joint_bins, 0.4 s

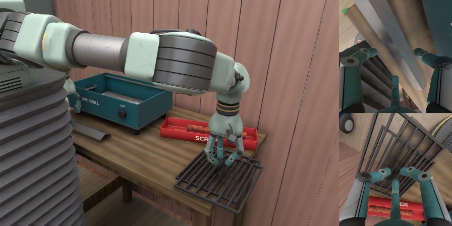R joints 57 92 -76 97 -115 83 74, 325 -592 76, 1 0 -100, 5 100 0, 26, tips 0 -21 147, 18 11 147, -18 10 146. L joints 79 21 -103 129 -139 101 75, 321 50 62, 0 0 -100, 100 -6 0, 91, tips 0 54 147, 46 -27 147, -47 -27 147. Torso joints 326. Base. Camera -323 -770 510, 80 44 -41, 49 -87 2

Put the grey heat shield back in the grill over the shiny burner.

128 128 128 128 128 128 128 47 128 128 128 128 128 128 128 128 128 116 127 120 118 116 120 127 165 128 128 128 128 128 128 128 128 128 128 128 128 128
